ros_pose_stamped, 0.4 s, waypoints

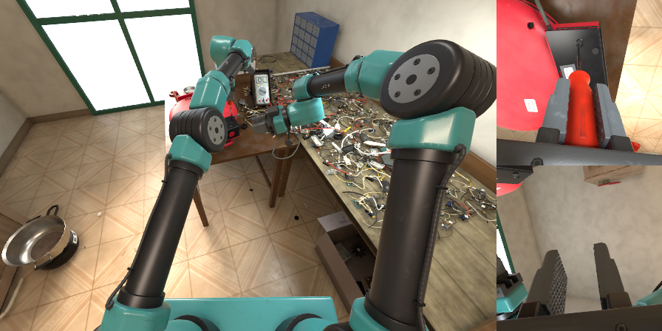R 643 -36 280, 8 92 -38, -100 9 0, 29. L 850 72 281, 13 -3 -99, -99 -12 -12, 21. Camera 49 -1 739, 66 -1 -75, -1 -100 0
right_pose: {position: {x: 0.6427, y: -0.0363, z: 0.2802}, orientation: {x: -0.560, y: 0.614, z: 0.375, w: 0.410}}
right_gripper: {position: 0.0295}
left_pose: {position: {x: 0.8499, y: 0.0718, z: 0.2811}, orientation: {x: -0.747, y: 0.662, z: -0.057, w: 0.030}}
left_gripper: {position: 0.0211}

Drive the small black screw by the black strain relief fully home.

right_pose: {position: {x: 0.6424, y: -0.0362, z: 0.2802}, orientation: {x: -0.560, y: 0.614, z: 0.375, w: 0.410}}
left_pose: {position: {x: 0.8524, y: 0.0732, z: 0.2677}, orientation: {x: -0.905, y: 0.419, z: -0.064, w: 0.012}}
left_gripper: {position: 0.0002}
